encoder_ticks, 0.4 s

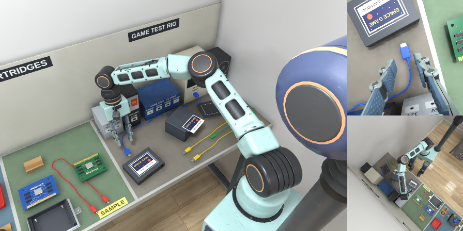R joints 24 75 64 69 -54 82 -130, 577 87 74, -25 6 -97, 25 97 -1, 38. Torso joints 437. Base. Camera -37 451 965, 46 -50 -73, -71 -70 3
2318,2903,2772,2836,1435,2979,566,38,437,0,0,2048

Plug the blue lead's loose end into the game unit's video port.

2322,2934,2760,2873,1406,2937,584,38,437,0,0,2048
